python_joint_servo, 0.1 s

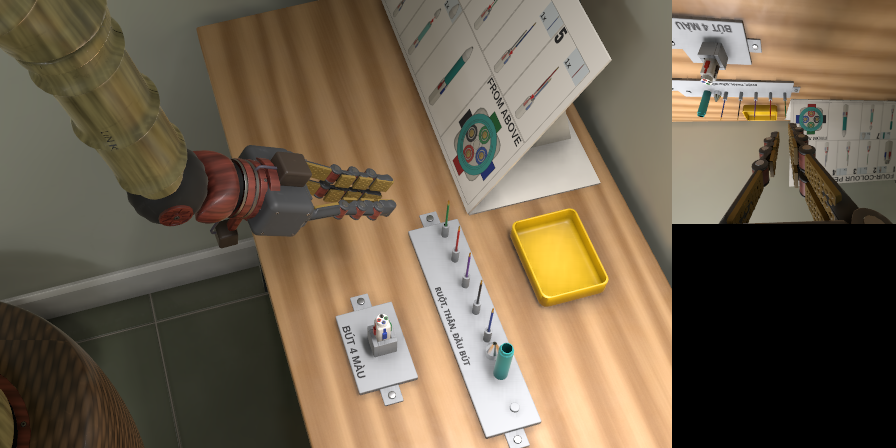R joints -49 -2 62 110 30 -46 -6, 453 336 161, 75 32 -57, -39 92 0, 15. Torso joints 266. Base. Camera 453 -320 1127, -4 54 -84, 100 2 -3
arm.servo_j([-0.855, -0.042, 1.079, 1.914, 0.523, -0.797, -0.110])
arm.gripper.move(0.015)
torso.move(0.266)
base.move(0.000, 0.000, 0.000)

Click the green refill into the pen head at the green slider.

arm.servo_j([-0.868, 0.074, 1.074, 1.801, 0.606, -0.800, -0.129])
